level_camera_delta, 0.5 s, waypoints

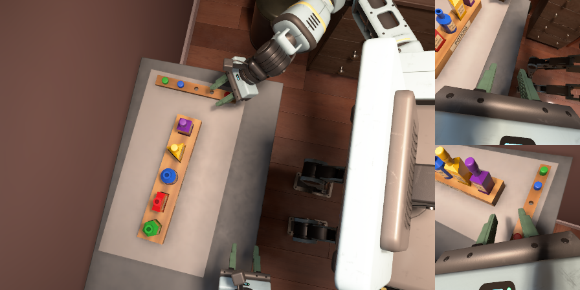R -5 979 321, -66 71 -22, -32 0 95, 42. L 62 886 -105, 8 71 70, 99 -1 -11, 42. Base. Camera 1076, -1 98 17, 100 1 0

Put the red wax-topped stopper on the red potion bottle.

R531535520500499500500 L500500500 B500500500
